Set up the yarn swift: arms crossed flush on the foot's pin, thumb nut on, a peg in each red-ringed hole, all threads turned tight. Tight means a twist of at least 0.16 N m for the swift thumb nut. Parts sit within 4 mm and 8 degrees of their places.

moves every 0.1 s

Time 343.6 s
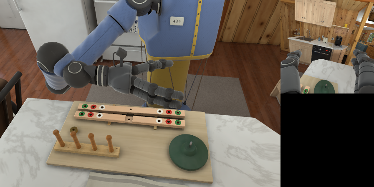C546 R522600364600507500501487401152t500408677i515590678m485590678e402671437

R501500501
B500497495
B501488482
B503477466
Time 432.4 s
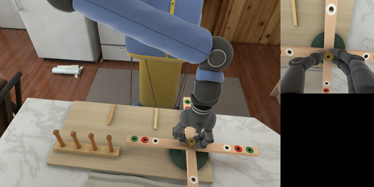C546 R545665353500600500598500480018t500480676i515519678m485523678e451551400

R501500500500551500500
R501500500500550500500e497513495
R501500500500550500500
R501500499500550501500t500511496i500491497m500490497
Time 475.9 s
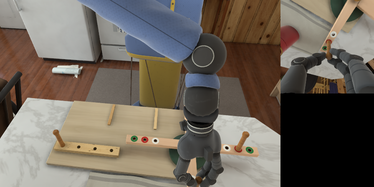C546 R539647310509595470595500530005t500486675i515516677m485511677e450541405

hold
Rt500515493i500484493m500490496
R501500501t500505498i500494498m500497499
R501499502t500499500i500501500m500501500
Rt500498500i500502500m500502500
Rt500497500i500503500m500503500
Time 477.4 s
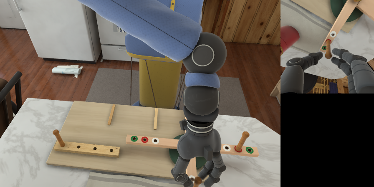C546 R539646310509595470595500530027t500475676i515524677m485524678e450541405

R498475506e501482510
R489472511500501500500m500502500
R477480515500503500500
R464492518500504500500
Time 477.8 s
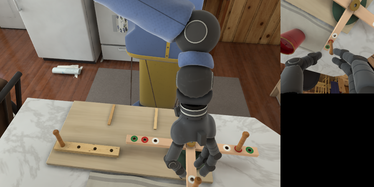C546 R532636315509595469596500527031t500472676i515526678m485526678e445534410

R455501520500505500500e459494514
R451506522500504500500e456495516
R451506523501504500500e456496518
R451506523501505501500e458499519
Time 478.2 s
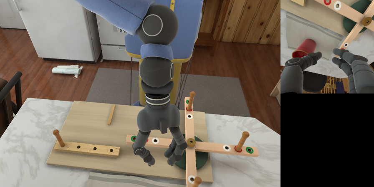C546 R511638324507595468598500521031t500472676i515526678m485526678e425532417

R452505522500506501500e459499520
R452504522500506501500e459499522
R451504522501506500500e460500523
R451506522501506500500e460502524
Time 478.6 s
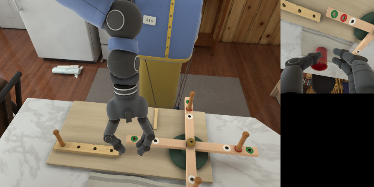C546 R490640333504595468599500512031t500472676i515526678m485526678e407532426

R451506522500506501500e461502525
R451505523500506501500e462502527
R451504522500506501500e463503529
R451505522500506500500e464505529
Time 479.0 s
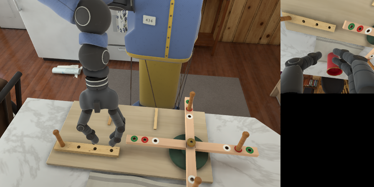C546 R468642342501594467600500504031t500472676i515526678m485526678e390534438

R451506523501506500500e464506530
R451505523501506500500e465506532
R451505522500506501500e466508533
R451505522500505501500e467509534
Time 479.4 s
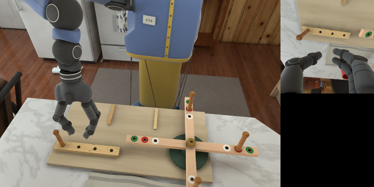C546 R449644350499594467600500496031t500472676i515526678m485526678e375537451

R451505523500505501500e467510536
R451504522500505501500e469511536
R454505521500505501500e472512534
R464509515501504500500e479512525
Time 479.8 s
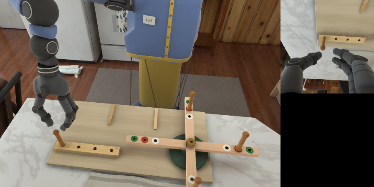C546 R428646359497594466599500489031t500472676i515526678m485526678e361542466

R478512508
R491509502500501501500
hold
hold
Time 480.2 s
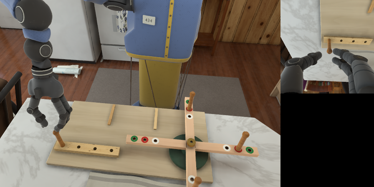C546 R422649361496594467599500487031t500472676i515526678m485526678e358545469

hold
hold
hold
R502507499
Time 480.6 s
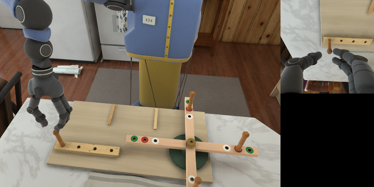C546 R422649361496594467599500487031t500472676i515526678m485526678e358545469

R503514497
R502518496
R501516496t500503500i500497500m500496500
R500512497t500511500i500489500m500488500
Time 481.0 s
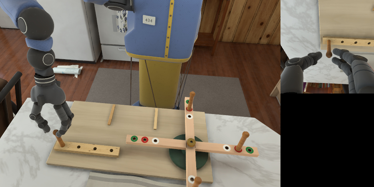C546 R422656359495594467599500487028t500474676i515525678m485524678e358548466

R500508498
R501504499t500504500i500497500m500498500
Rt500506498i500495499m500494498
Rt500516493i500488495m500487494
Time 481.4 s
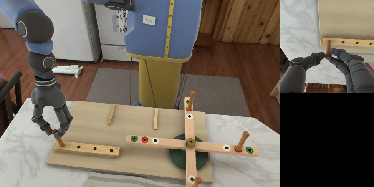C546 R422658358496594467599500487011t500483675i515516677m485516677e358550465

Rt500525488i500480492m500479491
Rt500524488i500481492m500480492
R501500501m500480492
R501498501i500481492e500496503
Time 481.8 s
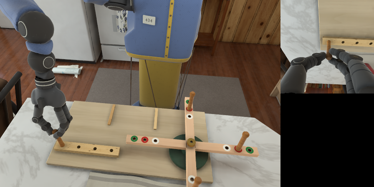C546 R422658358496594467599500487006t500486674i515515677m485514677e358550465

R501488501m500480491e501491506
R502476501e502487508
R506469501500499500500e504486507
R513469501e507484503
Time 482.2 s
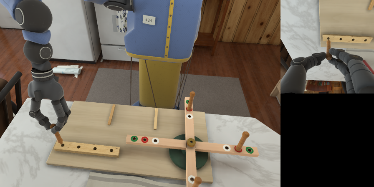C546 R423648358496594467599500488006t500486674i515514677m485514677e359545467

R527472501501497500500e513482496
R540475500501495500500e519480488
R550479499500494501500e523480483
R553485499500494501500e524482480
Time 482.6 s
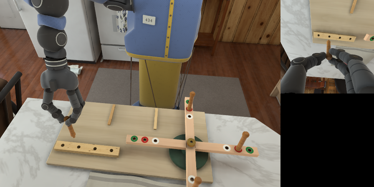C546 R440638358498594467600501495006t500486674i515514677m485514677e367537462

R554491500500494500500e525486479
R555495500501494499500e525488478
R556498500501493499500e526489477
R556499500500493500500e527490476
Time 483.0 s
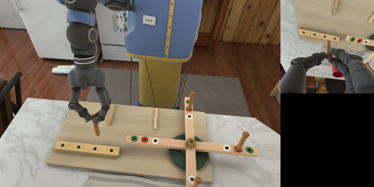C546 R463636358501595468600500504006t500486674i515514677m485514677e379531452

R556500500500493500500e528492476
R555501500500493499500e529493477
R555502500500493499500e530493477
R554503501500494500500e532494477
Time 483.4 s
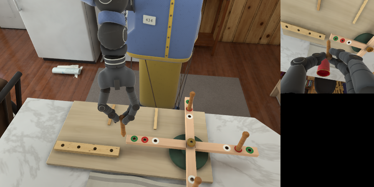C546 R486636357504595468599501514006t500486674i515514677m485514677e393527441

R551503501500495500500e531496478
R545503500500496499500e526497483
R530505500500497499500
R516507501
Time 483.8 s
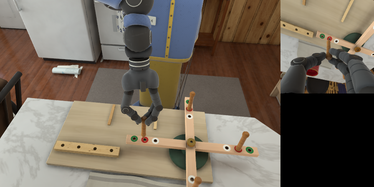C546 R501637357505595469598501518006t500486674i515514677m485514677e405526432

R506509501
R502510501
hold
R501502501500499500500
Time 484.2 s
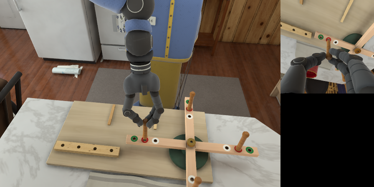C546 R503641357506595469598500519006t500486674i515514677m485514677e406528430

hold
R501500501500500500500
hold
R501502501
R500504502
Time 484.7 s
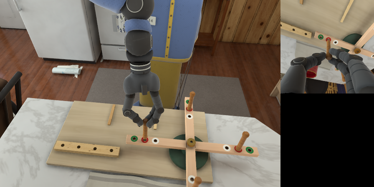C546 R503641357506595469598500519006t500486674i515514677m485514677e406528430

R500505502
R501505501
R502506501
R502506501
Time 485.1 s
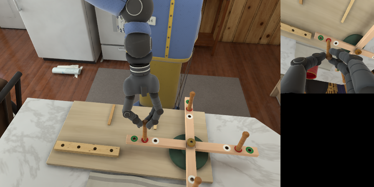C546 R502643357506595469598500519006t500486674i515514677m485514677e405529430

hold
R501502501
hold
Rt500521490i500481491
hold
R501503501
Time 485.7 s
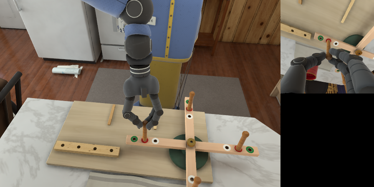C546 R502644358506595469598500519006t500486674i515514677m485514677e405530429

R501506501
R501509501
R502510501
R502510501
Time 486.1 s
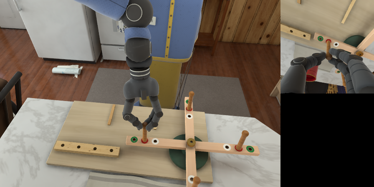C546 R502647358506595469598500519006t500486674i515514677m485514677e405531428

R501509501e500500500
hold
hold
R502500501
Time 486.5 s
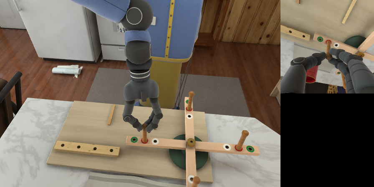C546 R502648358506595469598500519006t500486674i515514677m485514677e405531428

R502497501
R501496501
R501495501
hold
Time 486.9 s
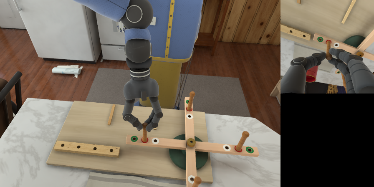C546 R502647358506595469598500519006t500486674i515514677m485514677e405531428

hold
hold
Rt500512495i500489496m500489496
R501499501t500501500i500499500m500499500
Rt500499500i500501500m500501500
